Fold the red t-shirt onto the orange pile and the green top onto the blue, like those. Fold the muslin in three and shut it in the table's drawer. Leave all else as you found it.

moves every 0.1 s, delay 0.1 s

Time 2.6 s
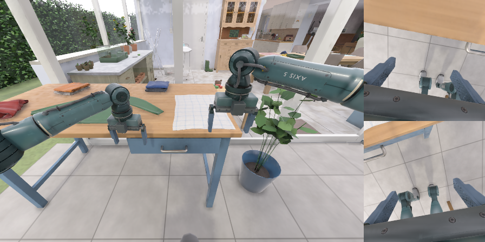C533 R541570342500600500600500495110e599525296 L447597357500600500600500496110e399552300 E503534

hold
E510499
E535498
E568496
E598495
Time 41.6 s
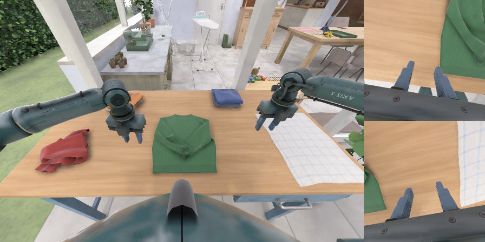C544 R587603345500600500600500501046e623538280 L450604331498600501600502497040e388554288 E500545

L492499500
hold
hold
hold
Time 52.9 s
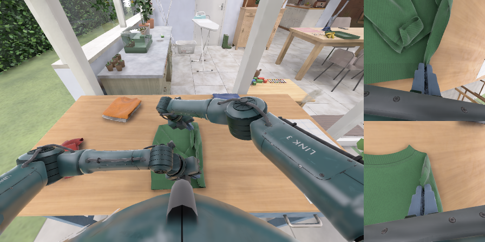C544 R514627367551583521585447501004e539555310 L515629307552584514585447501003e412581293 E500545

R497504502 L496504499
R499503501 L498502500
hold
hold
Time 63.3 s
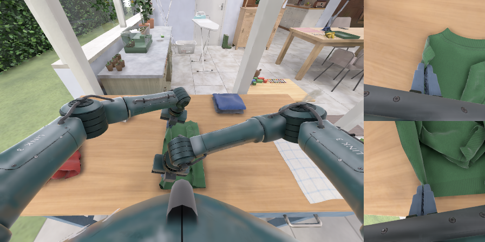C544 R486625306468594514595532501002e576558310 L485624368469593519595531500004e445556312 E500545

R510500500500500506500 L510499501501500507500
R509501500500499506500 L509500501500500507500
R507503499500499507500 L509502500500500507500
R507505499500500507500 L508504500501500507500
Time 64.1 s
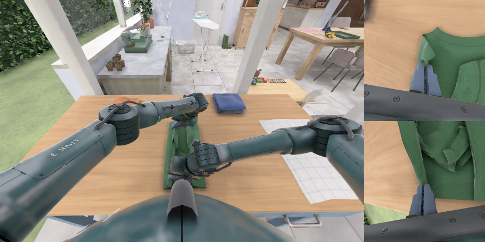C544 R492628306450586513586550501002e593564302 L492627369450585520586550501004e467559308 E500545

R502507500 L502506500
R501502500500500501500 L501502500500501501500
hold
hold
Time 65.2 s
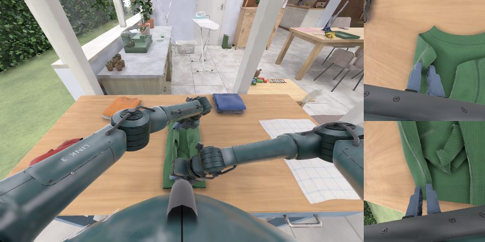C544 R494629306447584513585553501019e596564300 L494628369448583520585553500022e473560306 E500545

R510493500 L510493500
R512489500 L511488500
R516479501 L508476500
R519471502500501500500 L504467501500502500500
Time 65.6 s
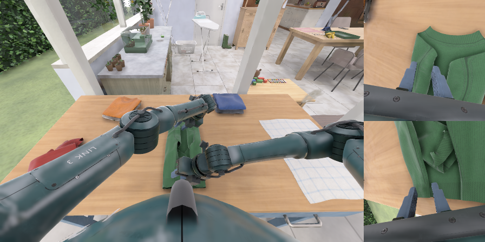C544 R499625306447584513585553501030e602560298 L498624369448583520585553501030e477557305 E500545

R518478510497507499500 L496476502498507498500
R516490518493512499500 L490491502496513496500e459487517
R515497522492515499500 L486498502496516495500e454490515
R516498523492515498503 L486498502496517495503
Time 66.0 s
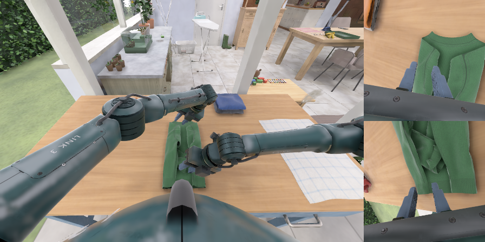C544 R507618311450585514585552487030e607554295 L496615370454586524586549488030e461551312 E500545

R516497522492515498500 L488498502495517495500
R516497522492516499500e504490499 L488498502495517494500
R516497522492516499500e503492499 L488498501496517494500
R515497522492515498500 L487498501496517495500
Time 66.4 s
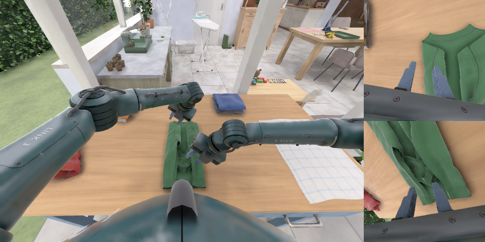C544 R514616321455588515580547462033e609551295 L490615370469591528583540463033e445550314 E500545

R516497521492515498500 L487498501496517495500
R516497522492515499503 L488498501495517495500
R516497522492515499500 L488498501495517495500
R515496522492516498500 L488498501496517495503
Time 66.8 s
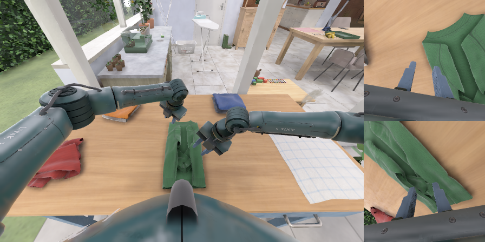C544 R520615330460591513569539439036e610549294 L485614371483594528573531440033e432549313 E500545

R515497521493515498500 L487498501496517494500
R515497521493515498500 L487498500495517494500
R516497522492516499500 L487498500495517495500
R516496521492515499500 L488498500496517495500e482498495
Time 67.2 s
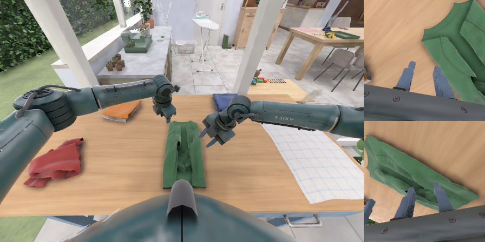C544 R527614339466593511554529421036e609548295 L479613371498597524558521421036e422549310 E500545

R516497520492515498500 L488498500496517495500
R515497521492515498503 L487498500496517495503
R515497521492515499500 L487498500496517495500
R515496521492515499500 L487498500495517495500
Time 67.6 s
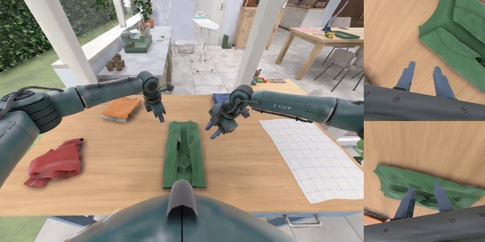C544 R534612348470595507534517408039e607547297 L474612371511598517537512408039e415549308 E500545

R515496521492515498500 L487497499495517495500
R515497521493515498500 L487497499496517495500
R515497521493516498500 L487497499496517494500
R514497519493515499500 L487498499496516495500
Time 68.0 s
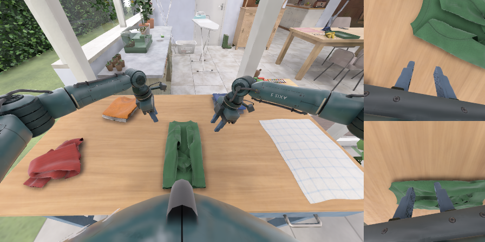C544 R541611357473596502512506401039e603546300 L468611370522597506513504401039e412551306 E500545

R509498512495509499500 L492499500498510497500
hold
L500499500
R500500500
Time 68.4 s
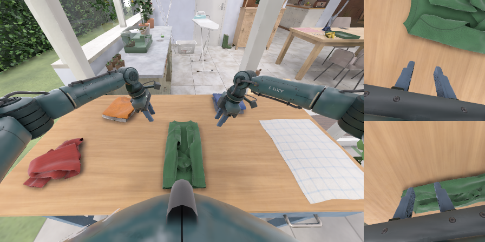C544 R544610362474597499501499400039e601546302 L465610370526596501501500400039e412551306 E500545

hold
hold
Re501499500 Le500500501
R500499500e501502500 L500499500e499503501
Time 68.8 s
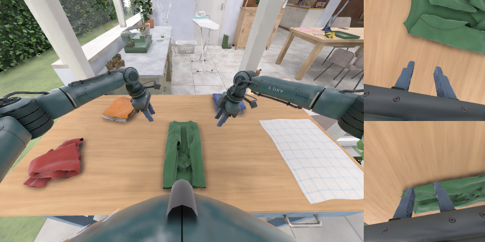C544 R544609362474597500501500400039e601545302 L465609370526597501501501400039e412551306 E500545

Re502506500 L500499500499500500500e499506501
Re502508500 Le500508501
Re502509499 Le499509501
Re501510499 Le499509501
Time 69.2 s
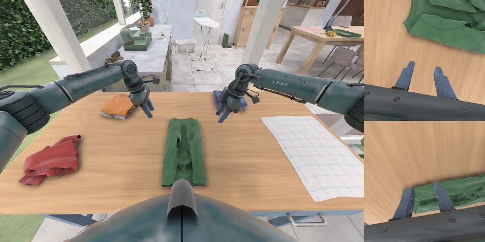C544 R544602362474597500501500400039e601541302 L465602370526597500501500400039e411547307 E500545

Re501512499 Le499511500
Re501511500 Le499510500
Re501511500 L500500500e499511500
Re501511500 Le500510501
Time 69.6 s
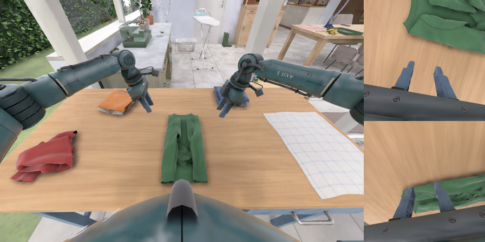C544 R544594362474597500501500400039e602538302 L465594370526597500501500400039e411543307 E500545

R500500500e500509500 L500500500e500509500
Re500507500 Le500507500
Re500505500 Le500506500
R500501500e500504500 L500501500e500504500
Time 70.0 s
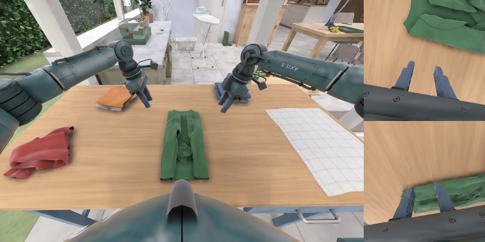C544 R544588362474597500501500400039e602536301 L465588370526597500501500400039e411541307 E500545

hold
hold
hold
B504500500
B512500500
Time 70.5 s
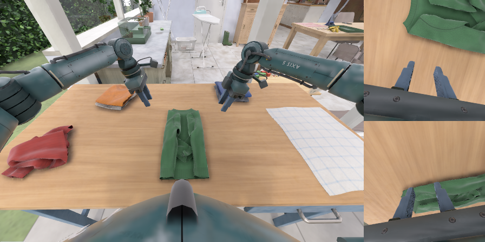C544 R544588362474597500501500400039e602535302 L465588370526597500501500400039e411540308 E500545

B518500500
B516500500
hold
hold
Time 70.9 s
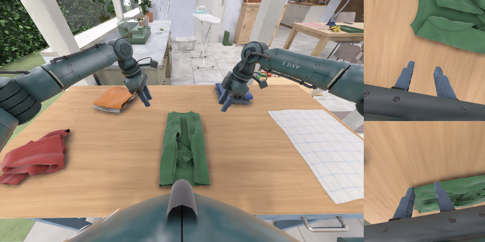C544 R544588362474597499501500400039e602535301 L465588370526597500501499400039e411540307 E500545

hold
hold
hold
hold
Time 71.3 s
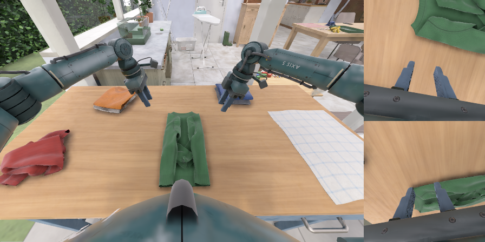C544 R544588362474597499501500400039e602535301 L465588370526597500501500400039e411541307 E500545

hold
R489505507499500500503 L510505502499500500503
R478510514498500500504 L520510505498500500500
R472513516498500500500 L525513507498500500500
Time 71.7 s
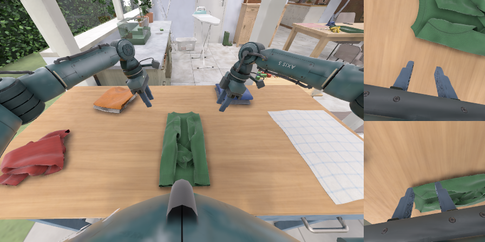C544 R539590365474597498501498400043e596536305 L470590371526597499501498400042e415541309 E500545

R473513516498500500500 L525512506498500500500
R474512516498500500500 L525511505498500500500
R474512516498500500503 L524512506498500500504
R473512516498500500500 L524512506498500500500
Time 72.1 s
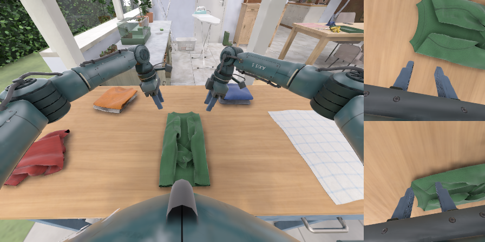C544 R528595372474596494501495400046e581540311 L480595374526596495501495400046e427544312 E500545

R475512514498500500500 L522512506498500500500
R482514509 L516514504
R491516503 L509516501
R495517501 L505517500
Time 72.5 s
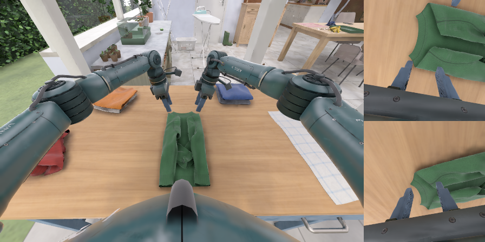C544 R520601376474596492502493400046e569543314 L487601375526596493501493400046e436546314 E500545

R496517500 L505517500
R497515500 L503515500
R499511500 L501512500
R500506500 L500507500
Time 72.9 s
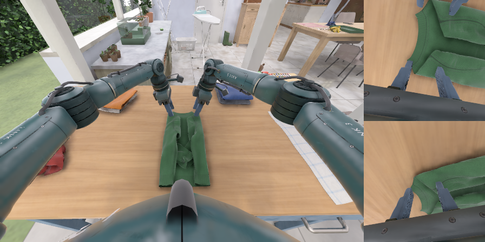C544 R518608376474596493501493400046e567546314 L489608375526596494501493400046e438550313 E500545

hold
hold
hold
R501502501 L499501501
R502504501 L498503501
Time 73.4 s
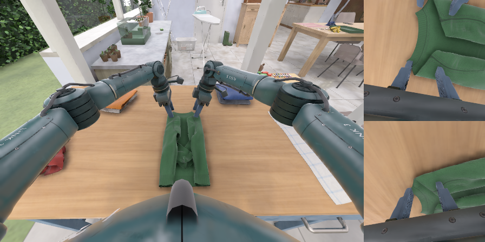C544 R519608376474596493501493400046e567546314 L488608376526596494501493400046e438550313 E500545

R502504501 L498504501
R502504501 L498504502
R500505501 L499505501
R500505500 L500506500
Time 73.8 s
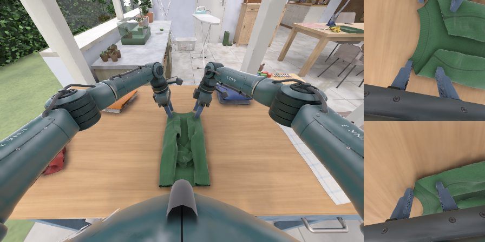C544 R519610376474596493501493400046e566548314 L488610376526596494501493400046e439551313 E500545

R500505500 L500506500
R500505500 L501505500
L501503500
R500501500 L500502500
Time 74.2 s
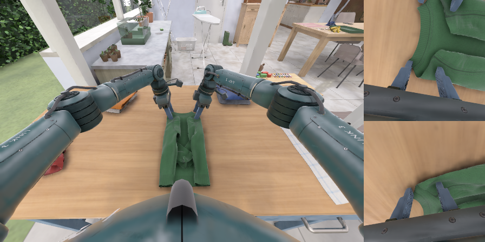C544 R519612376474596493501493400046e566548313 L488612376526596494501493400046e439552313 E500545

hold
hold
L500500500
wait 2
R500501498500500500492 L500500499500500500491
R500500497500500500485 L500500497500500500490e495498500
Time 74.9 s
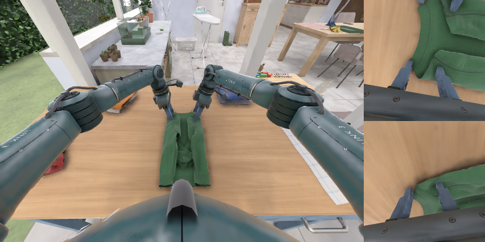C544 R519612376474596493501493400046e566548313 L488612376526596494501493400046e439552313 E500545

R500500496 L500500496500500500490e493497500
R500500497500500500490 L500500496500500500490
R500501497 L500501496500500500490
R500501496500500500492 L500501496500500500490
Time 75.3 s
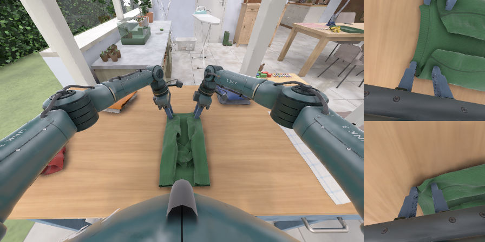C544 R519612375474596493501493400023e569548313 L488612374526596494501493400026e436551313 E500545

R500501496 L500501496500500500490
R500501497500500500493 L500501497500500500491
R500501496 L500501497
R501501496 L500501496
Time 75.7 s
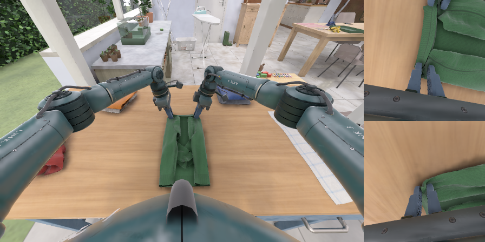C544 R519612373474596493502493400009e571548313 L488612373526596494501493400009e434551313 E500545

R501501496 L500501496500500500495
R500501496 L499501496
hold
hold
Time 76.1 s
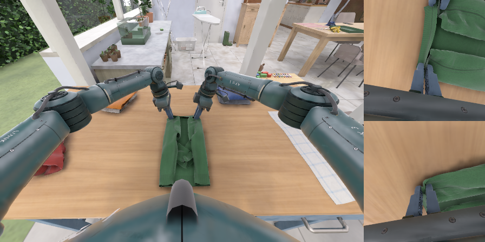C544 R519612371474596493502493400009e573548313 L488612371526596494501494400005e432552313 E500545

hold
hold
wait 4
R500492497501500500500 L500492497500500501500
R500482494502500500500 L500483494502500501500
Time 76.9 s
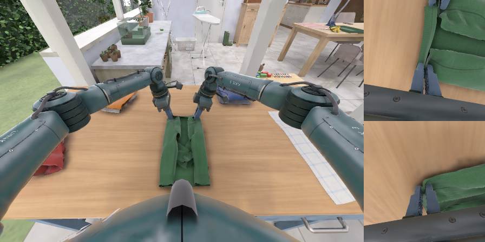C544 R519611371474596493502493400009e574547312 L488611370526596494501493400005e431551312 E500545

R501477492503501500500 L499478492
R500477490503501499500 L499477490502500500500
R500478489502500499500 L500478488502500500500
R500478487502499500500 L500479486502500500500
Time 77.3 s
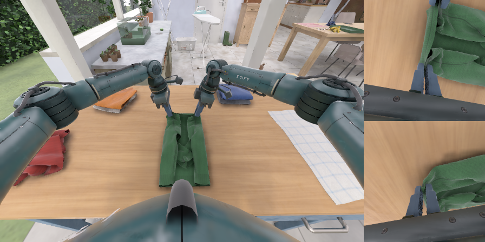C544 R519601367475597497501497400009e581542311 L488601366526597498501497400005e424547311 E500545

R501480484502500500500 L500479484502500500500e483487496
R501481483502500500500 L500480483502500501500
R500482481502500500500 L500482481502500501500
R500482480502500500500e516487493 L500483480502500500500
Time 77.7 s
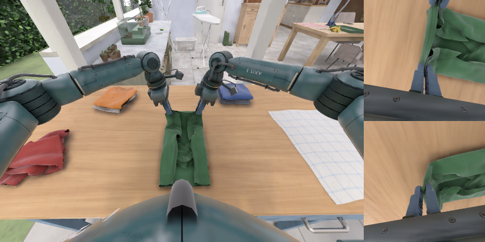C544 R519592359475597501501501400009e589537308 L488592359525597501501501400005e417542310 E500545

R501484479502500500500e515486493 L500484479502500500500
R501485478502500500500 L500485477502500500500
R500488476502500499500 L500488476502500501500
R500488476502500499500 L500488476503500501500
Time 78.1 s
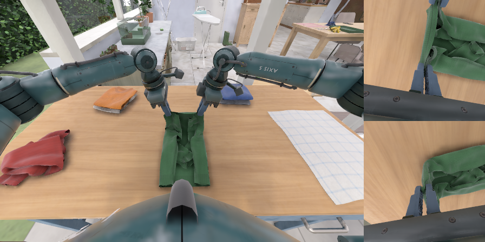C544 R520586349475597504501505400009e595533305 L488587349524597505501505400005e411540307 E500545

R500490475502500500500 L500490475
R500492474502500500500 L500492475502500500500
R501495474502500500500 L500495474502500500500
R501496474502500500500 L500496474502500500500
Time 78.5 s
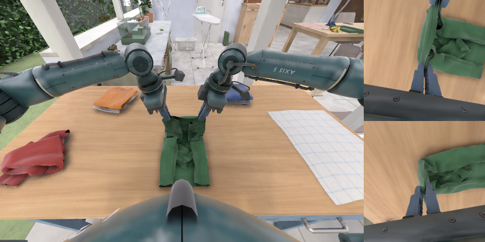C544 R520583338475597508501508400009e601530302 L488583338524597509502509400005e406538305 E500545

R500498475502500500500 L500498474502500500500
R500500475502500499500 L500500475502500501500
R500502474502500499500 L500502475502500501500
R501504475502500500500 L500504476502500500500e494496496
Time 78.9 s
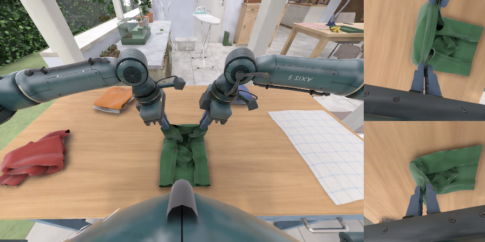C544 R520583327476596512500512401009e604529299 L488583327524596512502512401005e403538303 E500545

R501506476502499500500 L500506476502500500500e495499497
R501508477502500500500 L500507477502500500500e498503498
R500509479502500499500 L500510478502500501500e497503499
R500511480502500499500 L500511479502500501500
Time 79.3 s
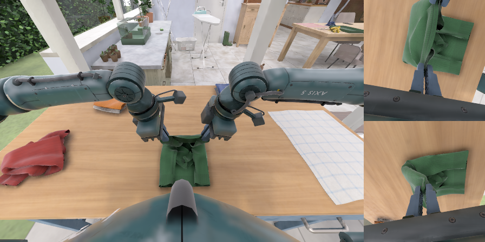C544 R520586317476596515501516401009e607530297 L488586317523596516502516401005e401538302 E500545

R500513480502500500500e501502499 L500512481503500500500
R500515481502500500500e503502499 L500514482503500500500
R500515484503500500500 L500516484
R500516486 L500517486502500501500
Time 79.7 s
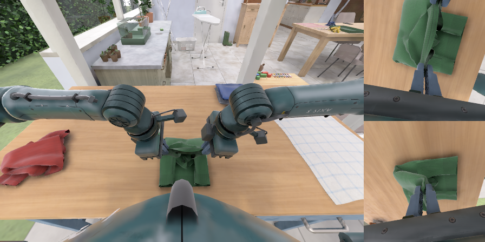C544 R520591309476595519501520402009e607531297 L489591309523595519502519402005e401540301 E500545

R501518488502500499500 L500517488
R501519489502500499500 L500518489502500500500
R500520491502500500500 L500520491503500500500
R500518493502500500500 L500518493503500500500
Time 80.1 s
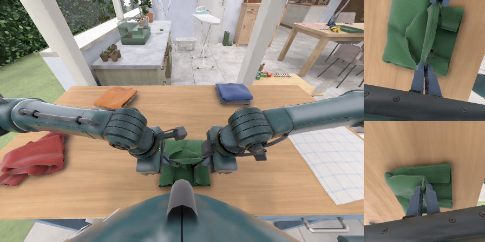C544 R520600305477595522501523403009e607536298 L489600304522595523501523403005e402545302 E500545

R500511496 L500511496
R500504499501500500500
L500500500
hold
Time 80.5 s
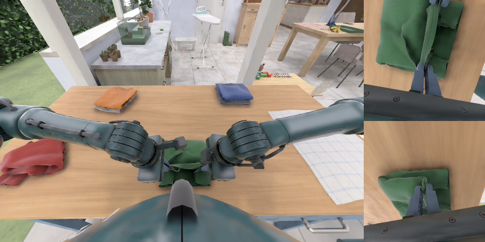C544 R520603303477594523501524403009e606538298 L489602303522595524501524403005e402547302 E500545

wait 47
L500501500
R500501500e499497501 Le501497500
Re498496501 Le501495500
Re498496501 Le500495499
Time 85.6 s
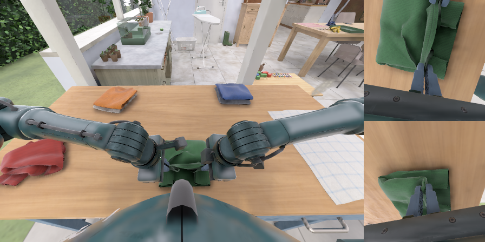C544 R520604304477594523501524403009e606539298 L489604303523594524501524403005e402547302 E500545

Re499496501 L500501500e500495499
Re499494501 Le500494498
Re498493500 Le501493498
Re498493500 Le501492498
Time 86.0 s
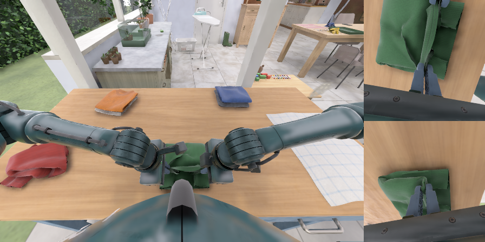C544 R520610304477594523501524403009e606542299 L489610303522595524501524403005e403551301 E500545

Re498494500 Le501493498
Re498494500 Le500493497
Re498493500 Le501491497
Re498492500 L500500500e501491497
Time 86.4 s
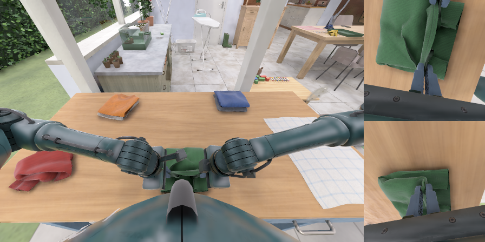C544 R520618303477594523501524403009e605547298 L489618303522595524501524403005e403555300 E500545

Re498492499 Le501491497
Re498493499 Le501492497
Re498494500 L500499500e501493498
R500499500 L500499500e500496499
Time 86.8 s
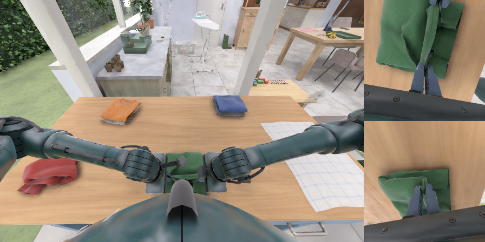C544 R520626303477594523501524403009e604552298 L489626303522595524501524403005e403560299 E500545

Le499498499
hold
hold
hold
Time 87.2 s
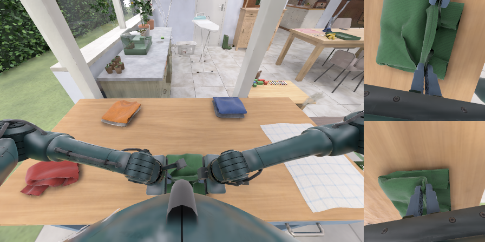C544 R520628303477594523501524403009e604553298 L489628303522595524501524403005e403561299 E500545

hold
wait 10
R501502499504500500500 L499501499504500500500
R501503498507499500500 L499503499507500499500
R501503498508499501500 L500503498509500499500
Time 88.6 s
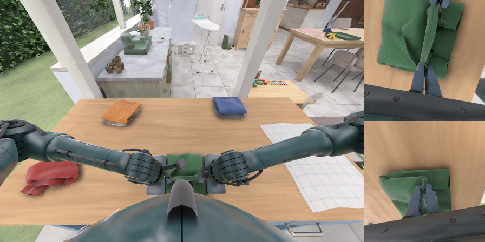C544 R520628303477594527501528404009e604555298 L489628303523594527501528404005e403563298 E500545

R500502499509500502500 L500502498509501499500
R500503498509500501500 L500502498508501499500
R500503497507499501507 L500503498507500498511
R500501496 L500502496
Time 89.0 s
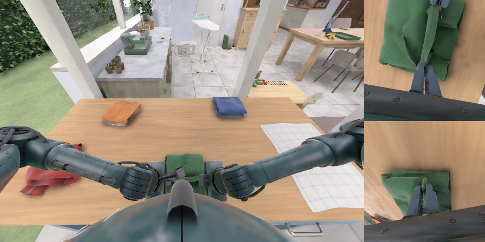C544 R520629302475589538501540408009e605559296 L489629302525589538501539408005e403567296 E500545

R501500495500500500518 L500500495500500500517
R500499493497500500500 L500499493497500500500
R500498491495500500510 L501498491496500500509
R500497489494500500500 L500497489494500500500
